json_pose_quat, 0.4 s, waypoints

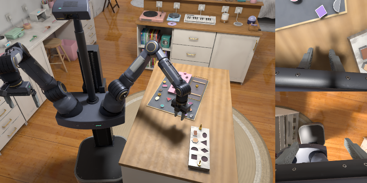R 396 -203 1284, 0 0 -100, 0 -100 0, 110. L 189 584 955, 0 1 -100, 71 71 1, 38. Base. Camera 1144 317 1983, -76 1 -65, 2 100 -1
{"right": {"position": [0.396, -0.203, 1.284], "rotation": [0.000, 1.000, -0.001, -0.001], "gripper": 0.110}, "left": {"position": [0.189, 0.584, 0.955], "rotation": [0.000, -0.382, -0.924, -0.004], "gripper": 0.038}, "base": [0.000, 0.000, 0.000]}

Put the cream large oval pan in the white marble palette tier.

{"right": {"rotation": [0.000, 1.000, 0.000, 0.000]}, "left": {"position": [0.042, 0.514, 0.953], "rotation": [-0.001, -0.387, -0.922, 0.000]}}
